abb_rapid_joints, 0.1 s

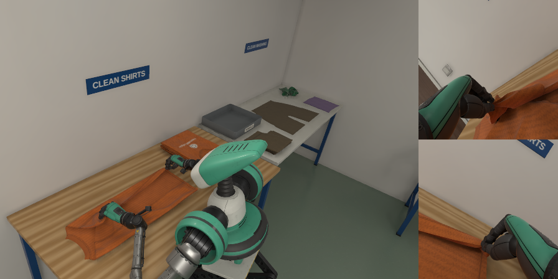R joints 4 40 7 116 -162 36 -146, 588 -352 851, 60 7 -80, 79 -16 59, 0, tips 15 40 124, 21 44 123, 6 50 126, -12 47 122, -28 49 109. L joints 34 48 -42 126 -18 -59 67, 582 158 886, 68 1 -74, -74 2 -68, 0, tips 14 -41 125, 21 -54 127, 2 -50 127, -13 -47 122, -28 -49 109. Torso joints 181. Base. Camera -219 902 1964, 35 -79 -51, -88 -46 11
T_ROB_R: MoveAbsJ [4.2,40.5,6.5,116.3,-162.4,35.9,-145.7], vmax, fine, tool0;
T_ROB_R: g_MoveTo 0.0;
T_ROB_R: Set_thumb [14.8,40.4,124.4];
T_ROB_R: Set_index [21.1,44.2,123.5];
T_ROB_R: Set_middle [6.3,50.3,126.3];
T_ROB_R: Set_ring [-12.4,47.3,122.0];
T_ROB_R: Set_little [-27.8,49.4,109.3];
T_ROB_L: MoveAbsJ [33.6,48.1,-41.8,126.0,-18.2,-58.6,67.2], vmax, fine, tool0;
T_ROB_L: g_MoveTo 0.0;
T_ROB_L: Set_thumb [14.3,-41.1,125.2];
T_ROB_L: Set_index [21.2,-54.0,126.7];
T_ROB_L: Set_middle [2.4,-50.1,126.7];
T_ROB_L: Set_ring [-12.9,-47.1,121.6];
T_ROB_L: Set_little [-27.9,-49.4,108.9];
Set_torso [181.2];
Set_base [0.0,0.0,0.0];

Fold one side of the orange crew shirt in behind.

T_ROB_R: MoveAbsJ [2.2,36.9,8.1,115.9,-162.5,31.3,-148.8], vmax, fine, tool0;
T_ROB_R: g_MoveTo 0.3;
T_ROB_R: Set_thumb [19.3,71.9,108.5];
T_ROB_R: Set_index [18.8,30.6,116.0];
T_ROB_R: Set_middle [5.2,39.2,120.6];
T_ROB_R: Set_ring [-12.4,47.8,122.0];
T_ROB_R: Set_little [-27.8,49.6,109.3];
T_ROB_L: MoveAbsJ [29.7,48.6,-42.3,126.3,-23.9,-57.6,70.7], vmax, fine, tool0;
T_ROB_L: g_MoveTo 0.6;
T_ROB_L: Set_thumb [19.0,-74.6,108.0];
T_ROB_L: Set_index [19.2,-32.7,117.3];
T_ROB_L: Set_middle [4.9,-38.5,120.3];
T_ROB_L: Set_ring [-12.9,-47.0,121.6];
T_ROB_L: Set_little [-27.8,-50.0,108.9];
